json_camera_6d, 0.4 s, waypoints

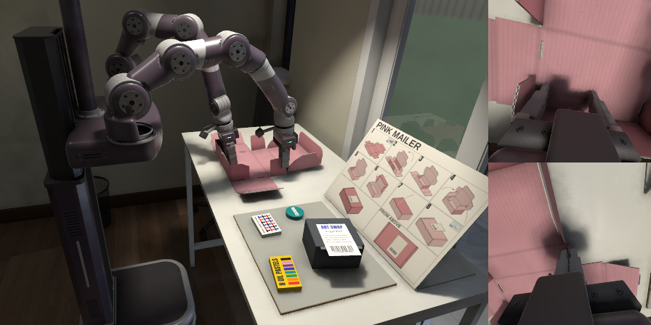R 146 3 1226, 5 87 49, 29 45 -84, 6. L -53 -23 1335, 16 85 51, 29 45 -84, 76. Base. Camera 1433, 4 -89 -46
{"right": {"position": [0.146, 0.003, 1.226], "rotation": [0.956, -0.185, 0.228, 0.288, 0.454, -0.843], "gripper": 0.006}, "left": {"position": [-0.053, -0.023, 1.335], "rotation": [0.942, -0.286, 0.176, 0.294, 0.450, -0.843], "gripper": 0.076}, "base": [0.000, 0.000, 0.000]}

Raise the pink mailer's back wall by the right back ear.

{"right": {"position": [0.129, -0.003, 1.216], "rotation": [0.902, -0.421, 0.097, 0.319, 0.498, -0.807], "gripper": 0.000}, "left": {"position": [-0.054, -0.012, 1.341], "rotation": [0.944, -0.281, 0.176, 0.292, 0.454, -0.842], "gripper": 0.076}, "base": [0.000, 0.000, 0.000]}
